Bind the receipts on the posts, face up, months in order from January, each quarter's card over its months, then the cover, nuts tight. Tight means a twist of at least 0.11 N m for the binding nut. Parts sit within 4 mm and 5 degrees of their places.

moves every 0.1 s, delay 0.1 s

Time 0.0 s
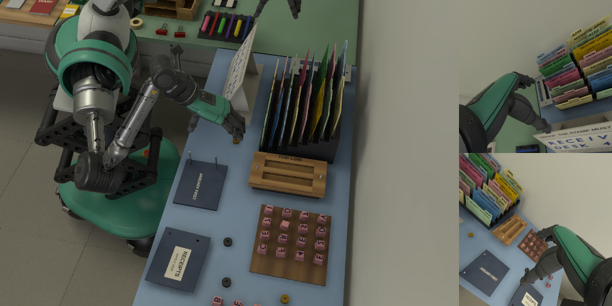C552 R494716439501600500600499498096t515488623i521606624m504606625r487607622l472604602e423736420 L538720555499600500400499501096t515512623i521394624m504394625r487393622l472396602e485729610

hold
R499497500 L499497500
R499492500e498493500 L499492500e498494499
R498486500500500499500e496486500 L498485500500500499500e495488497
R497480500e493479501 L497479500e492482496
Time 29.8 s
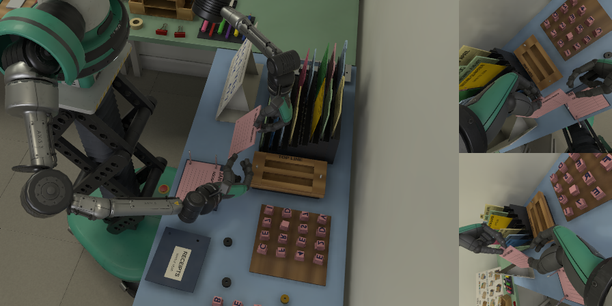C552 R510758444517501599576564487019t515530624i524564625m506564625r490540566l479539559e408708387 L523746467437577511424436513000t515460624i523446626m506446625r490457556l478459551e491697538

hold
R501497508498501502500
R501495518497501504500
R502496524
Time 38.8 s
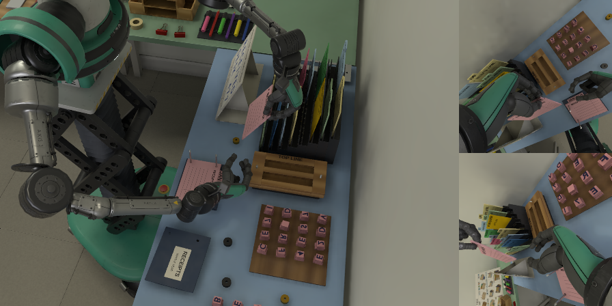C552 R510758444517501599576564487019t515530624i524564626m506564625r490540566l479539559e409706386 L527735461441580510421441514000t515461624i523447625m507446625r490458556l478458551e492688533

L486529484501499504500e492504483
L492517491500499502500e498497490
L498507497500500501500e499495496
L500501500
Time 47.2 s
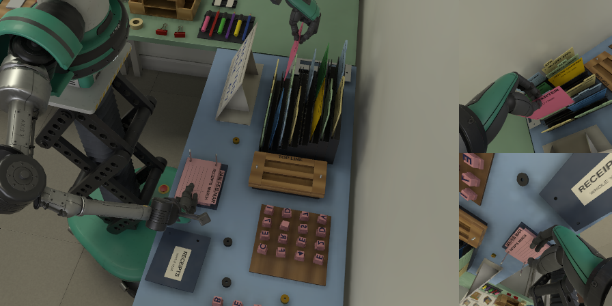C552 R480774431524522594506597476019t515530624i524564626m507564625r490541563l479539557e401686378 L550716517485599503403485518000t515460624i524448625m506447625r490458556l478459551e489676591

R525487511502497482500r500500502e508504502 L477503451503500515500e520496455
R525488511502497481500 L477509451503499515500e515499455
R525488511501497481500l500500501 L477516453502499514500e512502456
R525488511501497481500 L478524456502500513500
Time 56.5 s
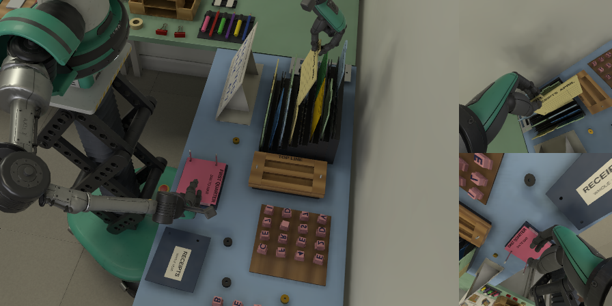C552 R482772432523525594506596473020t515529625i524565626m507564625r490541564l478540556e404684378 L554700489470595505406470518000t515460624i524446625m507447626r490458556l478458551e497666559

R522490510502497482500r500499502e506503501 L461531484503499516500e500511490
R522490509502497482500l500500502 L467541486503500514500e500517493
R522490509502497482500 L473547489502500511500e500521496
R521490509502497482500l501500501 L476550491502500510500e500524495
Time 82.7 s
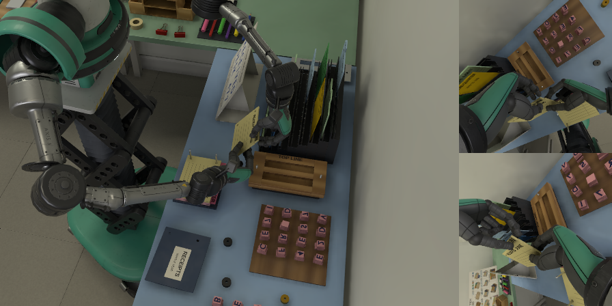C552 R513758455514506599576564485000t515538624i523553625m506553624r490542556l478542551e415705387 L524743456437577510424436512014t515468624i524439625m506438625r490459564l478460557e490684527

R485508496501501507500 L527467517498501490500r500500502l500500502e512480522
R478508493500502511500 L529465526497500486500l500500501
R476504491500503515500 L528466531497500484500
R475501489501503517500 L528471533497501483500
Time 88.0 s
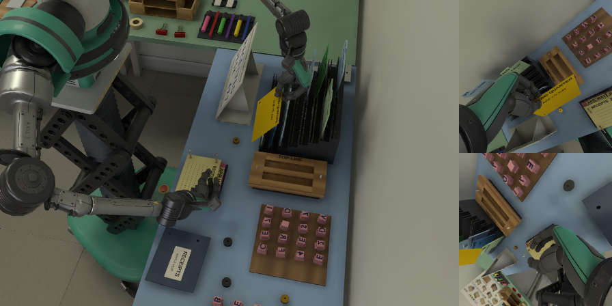C552 R493766437521510597539590482019t515530624i524564625m506564625r490540565l479539559e405691379 L534734479446584509417446514000t515460624i523447625m506448624r490458556l478458551e497679553

R525490511501498481500e509513505 L475534493502500510500
R525490510501498481500 L482525494501500508500
R525490511501498481500 L490515496
R523490511500497481500 L496506499
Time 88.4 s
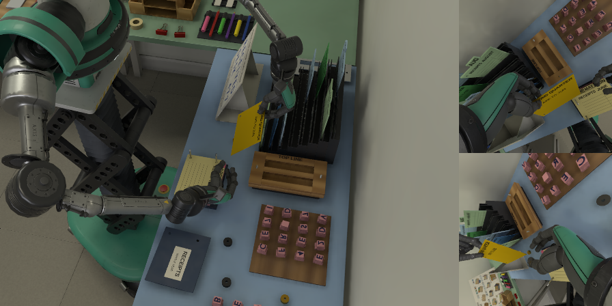C552 R504761441519504598562577485019t515530624i524564625m506564625r490540566l479539559e408697382 L526745477437577510424436513000t515460624i523447625m506448624r490458556l478458551e496685550

R520491509500498484500 L499501500500500500500
R516493507500499488500
R509496504500500493500
R504498501500500496500
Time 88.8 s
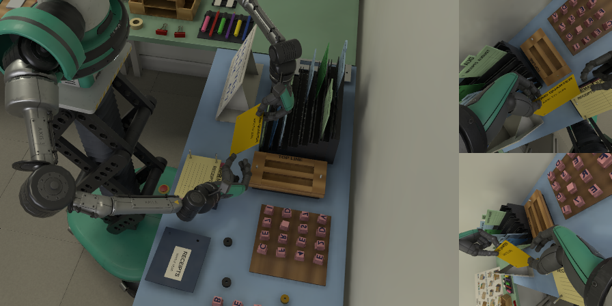C552 R510758444517501599575564486019t515530624i524564625m506564625r490540566l479539559e411703385 L525746477437577510424436513000t515460624i523447625m506448624r490458556l478458551e496685550

hold
Re498504501
hold
hold
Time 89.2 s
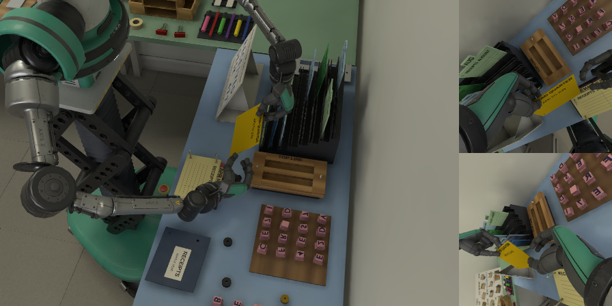C552 R510758444517501599576563486019t515530624i524564625m506564625r490540566l479539559e410704385 L525746477437577510424436513000t515460624i523447625m506448624r490458556l478458551e496685550

R503501508504499502500
R505504517507499503500e506515510
R505504523506499503500
R504501524503500502500t500501500i500497500m500498500 Lt500490496m500504498r500499500
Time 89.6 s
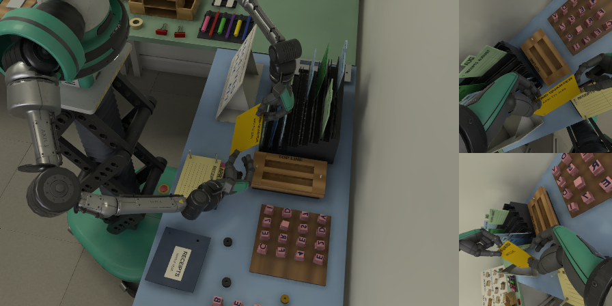C552 R512759450516495599574566492019t515530624i524564625m506564625r490540566l479539559e412708388 L525745477437577510424436513000t515460624i523447625m506448624r490458556l478458551e496685550

R504498522t500504500i500495500m500496500
R502498518i500495500m500496500 L499500500
R501499510i500495500m500495500
Rt500503500i500495500m500496500
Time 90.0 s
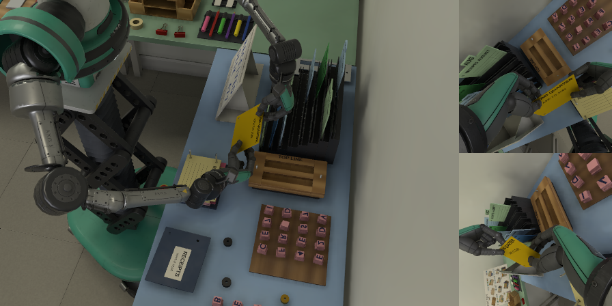C552 R513759457516494599574567492010t515533624i524558626m506559625r490540566l479539559e414710390 L525746477437577510424436513000t515460623i523447625m506448624r490457556l478458551e496685550

R500500500i500494500m500495500
Rt500503500i500494499m500495500
Rt500503500m500495500
Rt500503500i500498500m500496500
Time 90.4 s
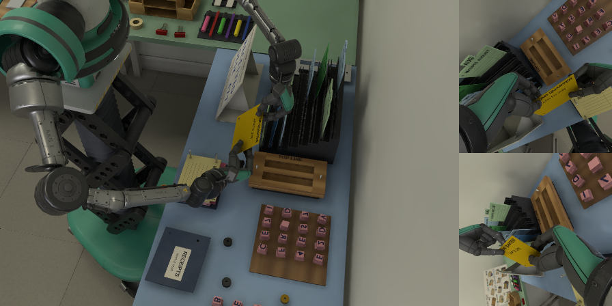C552 R513759457516494599574567492001t515536624i524552625m506553625r490540566l479539559e414710390 L525746477437577510424436513000t515460623i523447625m506448624r490457556l478458551e496685550

Rt499500500i499500500m500500499
Rt500504499i499497499m500499499r500500499l500500499
Rt501510497i498495498m500497498r500500497l500500497 Lt500492498i499503499m500503499
Rt501512496i499495498m500495498l501500497 Lt500497499i500501499m500501499
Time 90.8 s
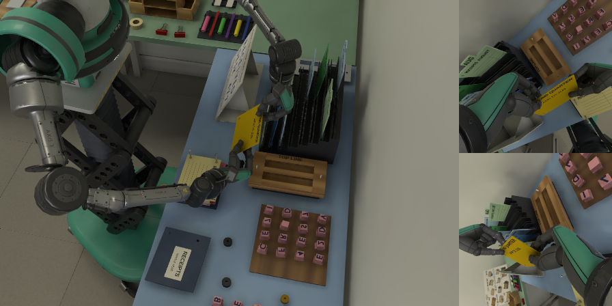C552 R513759457516494599574567492000t515538624i524551625m506552625r490540565l478539558e414710390 L525746477437577510424436513000t515460624i523447625m506448625r490457556l478459551e496685550

Rr500500497 Lt500501500i500499500m500499500
Rt501511496i498493497m499494497r500500497l501501498 Li500499500m500499500
Ri498493498l500500498 Lt500502500i500498500m500498500
Rm499495498r500500497l500500498 Lt500502500i500497500m500497500
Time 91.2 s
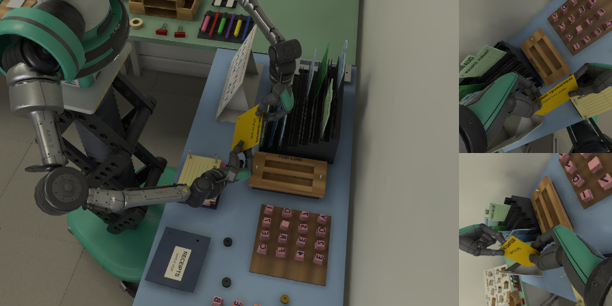C552 R513759457516494599574567492000t515538624i523551625m506551624r490540561l479540555e414710390 L525746477437577510424436513001t515462624i523445625m506446625r490457556l478459551e496685550

Rm500495498l500500498 Lt500505500i500495500m500493500r500501501l500501501
Rr500501497l500501498 Li500495500r500501504
Li500496501m500495501l500501504
Lr500501507l501501503
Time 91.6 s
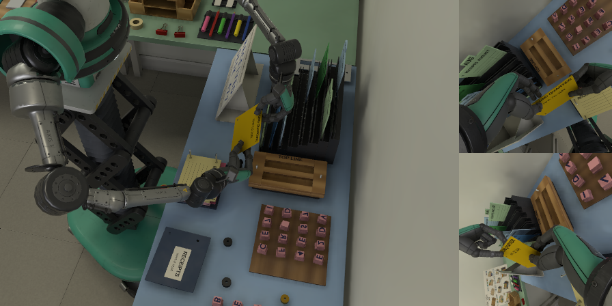C552 R513759457516494599574567492000t515538624i523550625m506551625r490541558l479540553e414710390 L525746477437577510424436513012t515467624i523440625m506439625r490458559l478460553e496685550

Rr500501499l500501498 L501498500t500501500l501501506
L508490499t500501501r500501505
R498500500 L516482502500500499500r500500502l500500504
R491504498500500503500r499501499 L521483518499500494500i500499500r500500501
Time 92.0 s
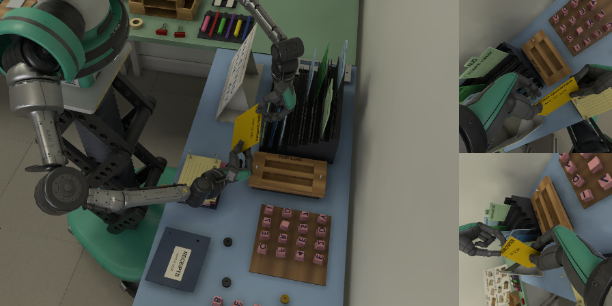C552 R513759457516494599574567492000t515538624i523550625m506551625r490541557l478541551e414710390 L529742477437577510424437513014t515468625i523439626m506438625r490460566l479461559e496684549

R482509495499501508500 L522490537498500489500e503490541
R475507492498501513500 L520498550498500486500
R472502489498502517500 L517501554497501485500
R472498486498502520500 L516503554497501484500
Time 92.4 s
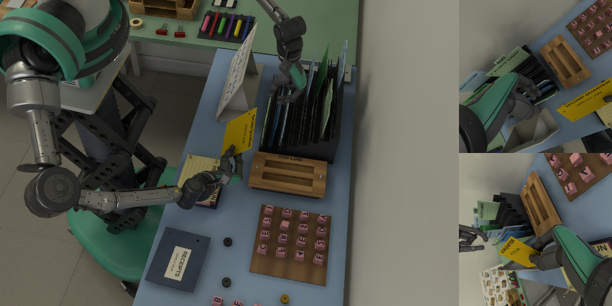C552 R504762454519499598561578489000t515538624i523550625m506551625r490542556l478541551e410703385 L538741494453588508414452515015t515468625i523438626m506438625r490459566l478461559e496681569

R473497485498502520500 L516503553497501484500
R474496484498501520500 L517504552497501485500e481497553
R474496484498501520500 L517504553497501485500
R474496485498501520500 L517504553497500484500
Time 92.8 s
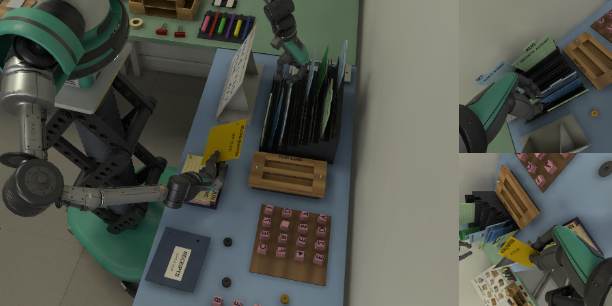C552 R493761447522507597537592485000t515538624i523550625m506551625r490542556l478541551e406690380 L546742516474596504405474518015t515468625i523438626m506438625r490459566l478461559e489680591

R474498485498501520500 L516505553497500484500
R474504485498501520500 L516506553497501485500
R474510485498502520500 L516509551498501485500
R477515488498501517500 L514512542498500488500
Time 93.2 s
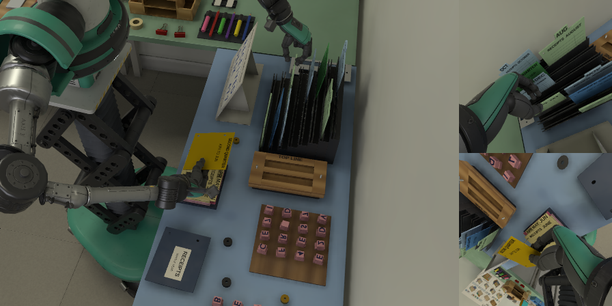C552 R483763441522515596509598482000t515538624i523550625m506551625r490542556l478541551e401685378 L553745538496600501402496520015t515468625i523438626m506438625r490459566l478461559e477681607

R482516490498501513500 L510514530498500491500
R490512494499500508500 L506510517499500495500
R496505497 L502505507
L501501502500500499500
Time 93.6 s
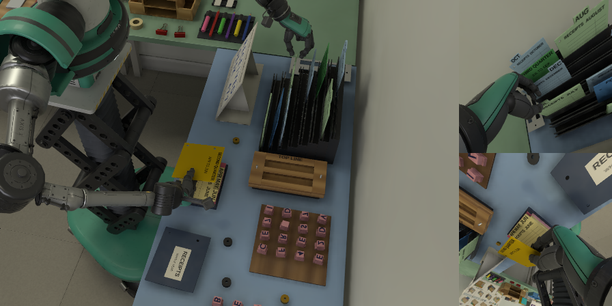C552 R478767439521519596496598481000t515538624i523550625m506551625r490542556l478541551e401685378 L557749546505600499402505520015t515468625i523438626m506438625r490459566l478461559e472682612

hold
hold
hold
R500503500500502502500 L500505500500500501500
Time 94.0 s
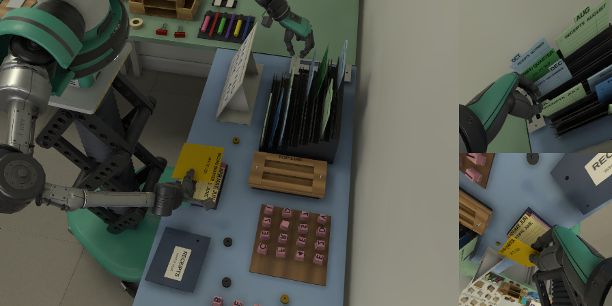C552 R477767439521519596496598481000t515538624i523550625m506551625r490542556l478541551e401685378 L557749546505600499402505520015t515468625i523438626m506438625r490459566l478461559e472682612

R500507500500504503500 L501510500500500502500e504498497
R500508500500504502500 L501512500e504501496
R500506500 L500511500t500496500i500503500m500503500e503501497
R499506500 L497514501t500494500i500506500m500505500e500504499
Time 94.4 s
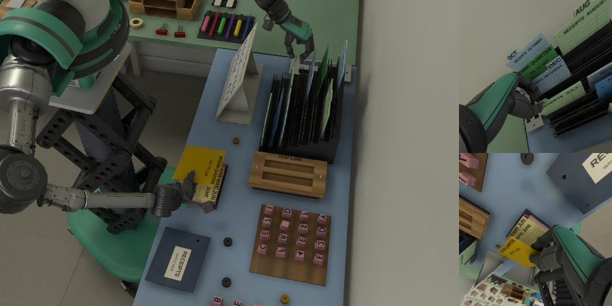C552 R478770438524520595493598481000t515538624i523550625m506551625r490542556l478541551e402686378 L557754546503600499402503520013t515467625i523438626m506439626r490459566l478461559e473682611

R499508500 L496514501t500494500m500506500
R500509500 L496510500t500494500i500506500m500506500
R500510500 L497506500t500494500i500506500m500506500
R500507500 Lt500497499i500504499m500501499
